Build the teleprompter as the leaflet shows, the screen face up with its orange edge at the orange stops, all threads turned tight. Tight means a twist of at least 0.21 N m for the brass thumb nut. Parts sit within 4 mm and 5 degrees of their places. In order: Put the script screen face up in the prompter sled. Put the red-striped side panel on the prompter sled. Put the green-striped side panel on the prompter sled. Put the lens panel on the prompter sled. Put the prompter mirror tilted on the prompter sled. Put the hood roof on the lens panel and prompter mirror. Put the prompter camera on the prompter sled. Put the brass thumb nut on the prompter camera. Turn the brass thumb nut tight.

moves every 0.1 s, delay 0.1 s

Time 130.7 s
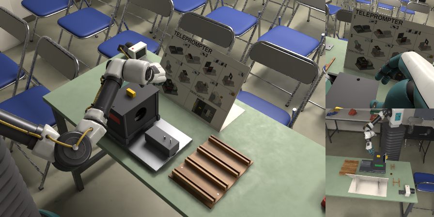C544 R485698494475589539576494564036t510522624i521572625m504573625r491540559l479538554e436676393

hold
hold
hold
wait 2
B502497506
B506492517
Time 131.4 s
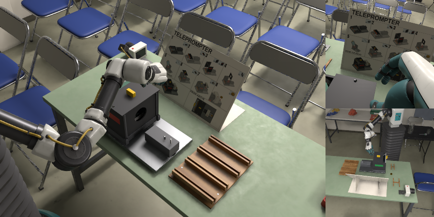C544 R486698494476589539578493563036t510521624i521572625m504573625r491540559l479538554e436676393

B510487530
B514482542
B519477553
B523473563
B525469571
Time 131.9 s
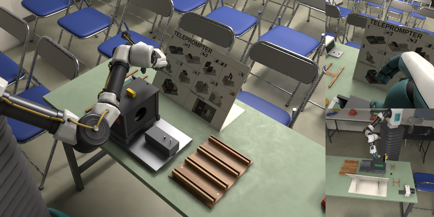C544 R484698519471589536568493573036t510521624i521572625m504573625r491540559l479538554e446676409

B527467576
B529466579
B530466582
B529466581
B528467578
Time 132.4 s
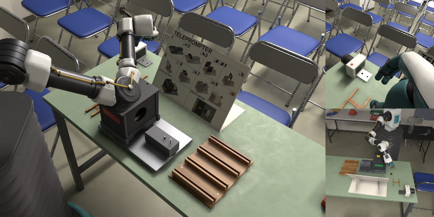C544 R471698568462589526545493589036t510522624i521572625m504573625r491540559l479538554e465676451

B526469573
B524472566
B520476556
B516480546
B512485535
